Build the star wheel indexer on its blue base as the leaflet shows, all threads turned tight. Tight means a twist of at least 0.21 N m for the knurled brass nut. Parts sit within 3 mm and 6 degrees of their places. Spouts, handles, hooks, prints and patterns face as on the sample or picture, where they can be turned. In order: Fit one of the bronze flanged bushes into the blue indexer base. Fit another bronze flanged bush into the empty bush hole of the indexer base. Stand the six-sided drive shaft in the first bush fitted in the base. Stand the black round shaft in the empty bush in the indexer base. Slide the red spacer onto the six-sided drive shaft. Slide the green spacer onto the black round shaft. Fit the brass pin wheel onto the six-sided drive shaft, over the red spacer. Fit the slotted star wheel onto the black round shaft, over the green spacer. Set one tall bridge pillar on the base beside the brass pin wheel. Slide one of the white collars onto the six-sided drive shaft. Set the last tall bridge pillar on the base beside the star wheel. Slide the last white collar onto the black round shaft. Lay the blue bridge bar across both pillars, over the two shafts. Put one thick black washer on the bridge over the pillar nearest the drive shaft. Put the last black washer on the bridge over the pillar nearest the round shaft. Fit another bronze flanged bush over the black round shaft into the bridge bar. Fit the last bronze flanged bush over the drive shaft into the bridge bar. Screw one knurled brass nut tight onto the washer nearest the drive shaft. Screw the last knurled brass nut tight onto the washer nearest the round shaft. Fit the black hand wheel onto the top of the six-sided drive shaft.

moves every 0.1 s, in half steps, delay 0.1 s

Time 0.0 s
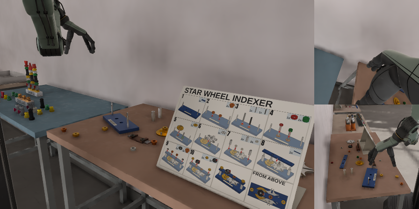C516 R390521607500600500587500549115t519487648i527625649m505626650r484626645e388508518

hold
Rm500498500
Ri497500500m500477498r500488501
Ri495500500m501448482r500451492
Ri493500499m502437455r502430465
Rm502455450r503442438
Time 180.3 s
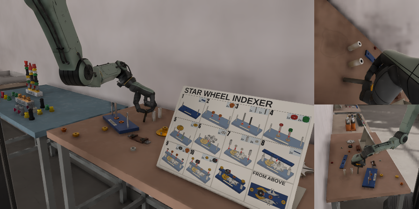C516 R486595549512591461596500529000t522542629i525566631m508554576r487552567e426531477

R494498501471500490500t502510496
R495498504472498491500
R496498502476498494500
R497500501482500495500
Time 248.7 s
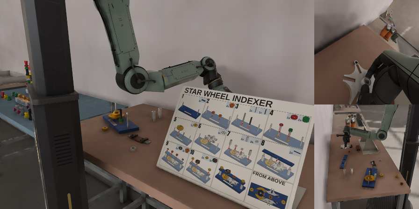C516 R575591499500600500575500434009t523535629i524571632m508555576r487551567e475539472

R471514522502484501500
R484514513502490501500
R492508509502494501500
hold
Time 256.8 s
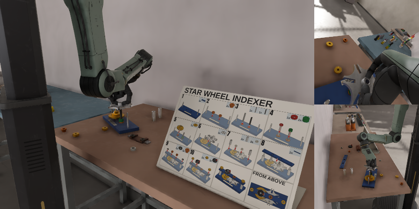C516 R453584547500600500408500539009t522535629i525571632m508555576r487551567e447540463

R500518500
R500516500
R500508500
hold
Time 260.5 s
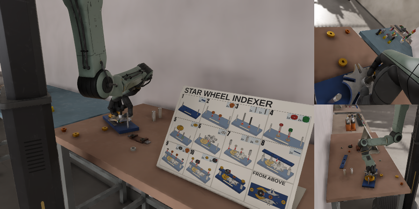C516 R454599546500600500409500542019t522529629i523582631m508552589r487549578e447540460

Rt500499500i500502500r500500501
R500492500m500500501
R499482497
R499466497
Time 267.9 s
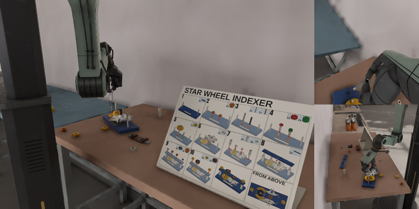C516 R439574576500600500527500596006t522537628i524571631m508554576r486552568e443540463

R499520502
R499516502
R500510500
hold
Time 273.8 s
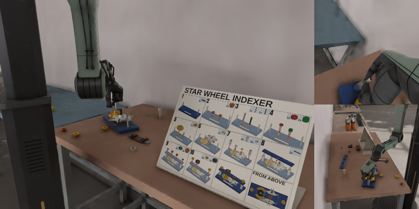C516 R439595576500600500527500596005t523537628i524570630m508554576r486552568e443540460

R496506499500496500500
R495506497
R498506496499502502500
R500506493499508502500
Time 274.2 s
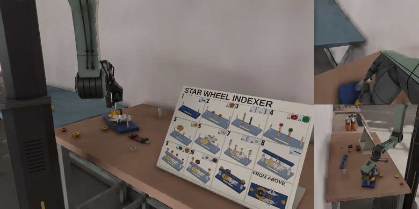C516 R438595576500600501526499597005t523538628i524570630m508554576r486552568e443540459

R502506494498508499500
hold
hold
R499508497500498500500
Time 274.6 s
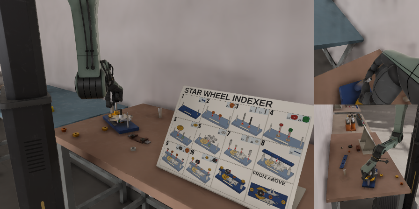C516 R439595575500600501530500595005t523538628i524570631m508554576r486552568e443540459

R499508497500496500500
R501510498498496499500
hold
hold
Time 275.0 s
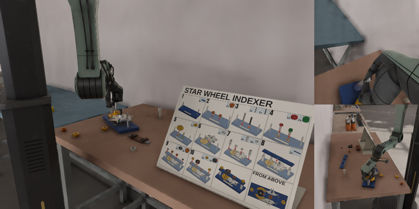C516 R439595576500600501528499596005t523538628i524570630m508554576r486552568e443540459

R500504500499498502500t500504499i501494497
R500500500t500501500i500498499
R500498500t500499500i500501500
hold
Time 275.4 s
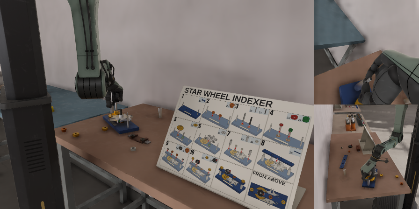C516 R439595576499600500527500596005t523538628i524570630m508554576r486552568e443540459

Rt500499500i500502500
Rt500498500i500503500m500500501r500499501
Rt500495500i499507500m500499507r500498505
R500500500t500495500i499508500m500498509r500497508
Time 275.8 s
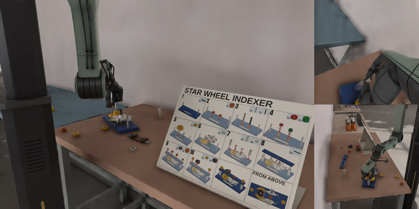C516 R439594576499600500527500596008t523536628i524572630m508554576r486552568e443540459

Rt499497500m500499509r500497508
R500494500m500500506r500499506
R500482500t500498501i500503500m500501504r500500504
R501468498500502500500t500499501
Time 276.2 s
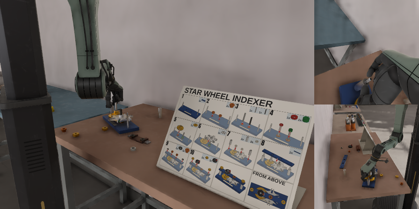C516 R439593576499600500527500596016t522531628i523580630m508552587r486548578e443540459

R503452499500504500500m500500502
R515444495498508499500
R537448488498516499500
R561462480500524500500
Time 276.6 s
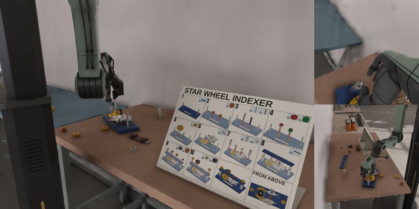C516 R440584575500600500530500595018t522530629i523582630m508552590r486549579e443540460

R585474472500528500500
R596484467500530500500
R601492464498532499500
R599498462498532499500
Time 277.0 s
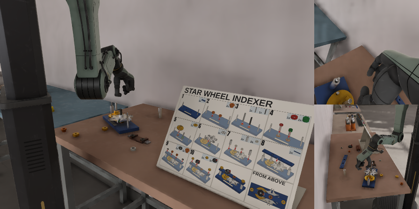C516 R457578569499600501549500587018t522530629i523582630m508552590r486549579e444540457

R600502461498532499500
R600504461499532497500
R599506460499532497500
R598510457499532497500
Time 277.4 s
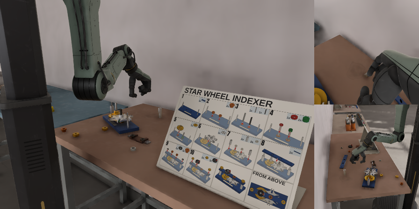C516 R482578560499600500570500571018t522530629i523583630m508552590r486549579e443540454

R598512457499532497500
R596512456499532497500
R597512454499532497500
R597514454498534499500
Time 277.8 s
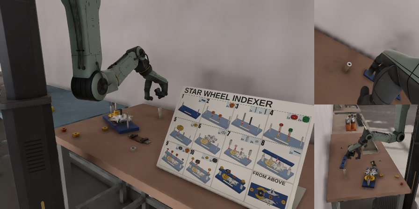C516 R500580551499600501584500555018t522530629i523583630m508552590r486549579e443540454

R596514453498534499500
R594516452499532497500
R594516452499532497500
R595516450498532499500
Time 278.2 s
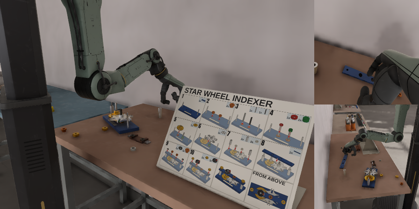C516 R524583540499600501596501529018t522530629i523583630m508552590r486549579e447540458

R594516449498532499500
R594518449499532497500
R592520448499532497500
R591520445498532499500
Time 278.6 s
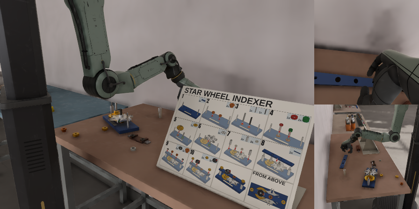C516 R542586530499600501600501508018t522530629i523583630m508552590r486549579e452540462

R591520445498532499500
R590520444499532497500
R590520444499532497500
R588520443499532497500
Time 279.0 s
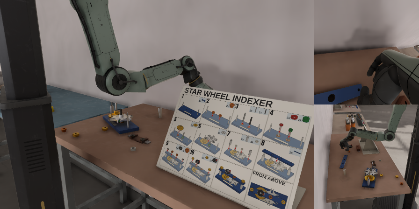C516 R564591516499600501598501481018t522530629i523583630m508552590r486549579e465537469

R587522440498532499500
R587524440498532499500
R586524439497532498500
R580526440498532499500
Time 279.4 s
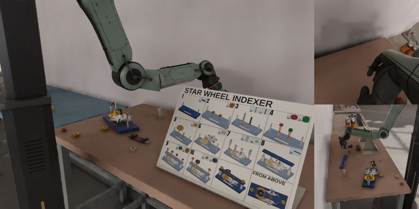C516 R581595504499600501592501461018t522530629i523583630m508552590r486549579e476534472

R576526443499530497500
R566524448499526497500
R551522459498520499500
R536520471498514499500
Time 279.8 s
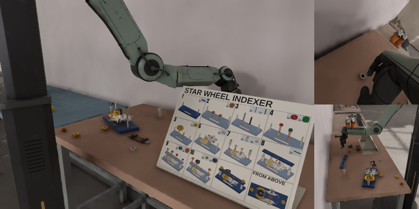C516 R597601492499600501581501441018t522530629i523583630m508552590r486549579e492526474

R521516483499510497500
R508510491
R502504497500502500500
hold
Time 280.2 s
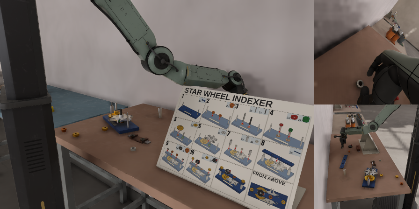C516 R602604487500600500576500435018t522530629i523583630m508552590r486549579e499522475

hold
hold
R502506504
R506512506
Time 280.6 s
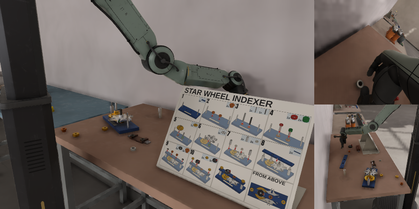C516 R603605487500600500576500435018t522530629i523583630m508552590r486549579e500521475

R506520506
R502524504
R501518503
R500512500
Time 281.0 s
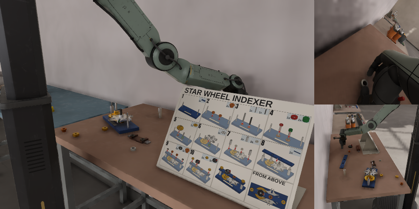C516 R603609488500600500576501435018t522530629i523583630m508552590r486549579e503518477

hold
hold
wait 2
Rt500504500i500497500
Rt500505500i500495500
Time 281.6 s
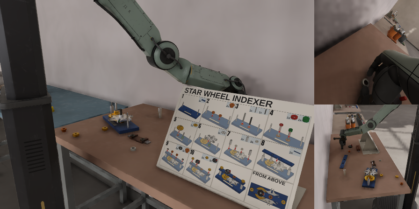C516 R604610488500600500576500435018t522530629i523582630m508552590r486549579e504518477

Ri500495500
Ri500495500
Rt500501500i501495500
Rt500502499i501495500
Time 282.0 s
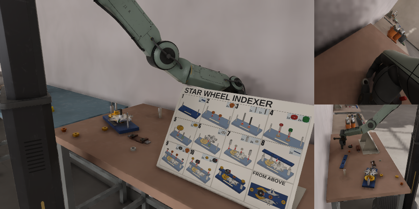C516 R604610488500600500576500435010t522535629i523576630m508552590r486549579e504518477

Rt500503499i501495500
Rt500503500i500495500
Rt500499500i500499500
Rt500501498i500498498m500500498r500500499
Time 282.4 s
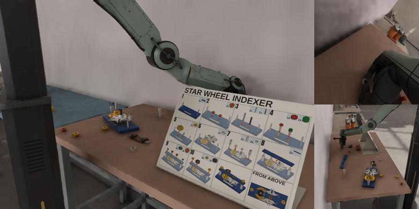C516 R604610488500600500576500435006t522537629i524572631m508552590r486549579e504518477

Rt501503498i501497498m500500496r500500497
Rt501504499r500500496
Rt501504499i501496499m500500496
Rt500505498i500495498m500500496r500500497
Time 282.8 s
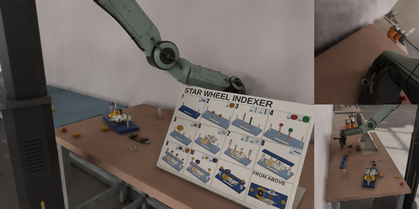C516 R604610488500600500576500435006t522537628i525571630m508552586r486549576e504518477

Rt500506498i500494498m500500496r500500497
Rt500507497m500500496r500500497
Ri501493497m500500496r500501497
hold
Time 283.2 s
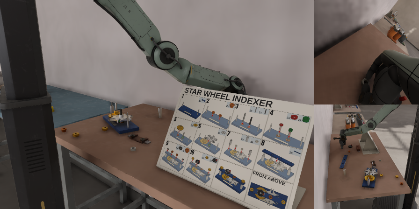C516 R604610488500600500576500435006t522537629i524571631m508552580r486549572e504518477

Rm500501497r500501497
hold
hold
R496492502m500501498r500501498
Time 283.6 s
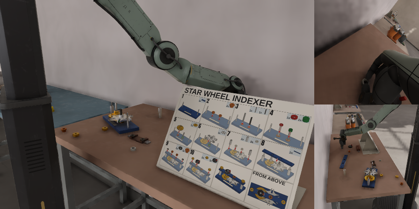C516 R604610488500600500576500435006t522537629i524571631m508553577r486550569e504518477

R489484505500498500500
R475478512498494499500
R457478517498490499500
R442478526500488500500
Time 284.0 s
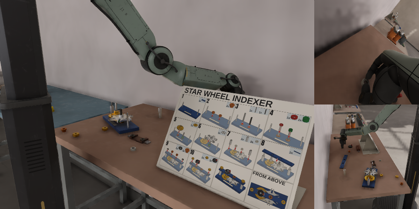C516 R600606490500600500578500437007t522537629i524571631m508554575r486551567e499522476

R431478531502486501500
R424478536500484500500
R414478539500482500500
R408478542500480500500
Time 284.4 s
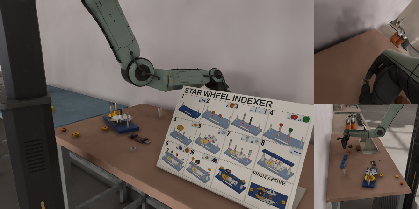C516 R584601497501600500584499446007t522537629i524571631m508554575r486551567e482531473

R405480543502480501500
R405480543501480503500
R406480544499480502500
R406482544499480502500
